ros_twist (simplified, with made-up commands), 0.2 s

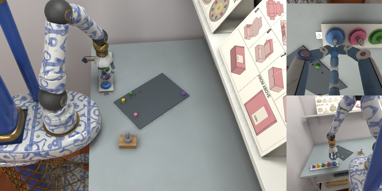R 258 299 94, 1 0 -100, 50 86 0, 14, tips 0 -14 147, 12 7 146, -14 9 147. Base. Camera 337 -819 1220, 7 65 -76, 99 -10 0

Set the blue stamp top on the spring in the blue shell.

twist: {linear: {x: -0.032, y: 0.012, z: -0.007}, angular: {x: 0.00, y: 0.01, z: 0.01}}
gripper: {position: 0.001}
thumb: {thumb_x: 0.000, thumb_y: 0.000, thumb_z: 0.000}
index: {index_x: 0.000, index_y: 0.000, index_z: 0.000}
middle: {middle_x: 0.000, middle_y: 0.000, middle_z: 0.000}
cmd_vel: {linear: {x: 0.000, y: 0.000}, angular: {z: 0.00}}
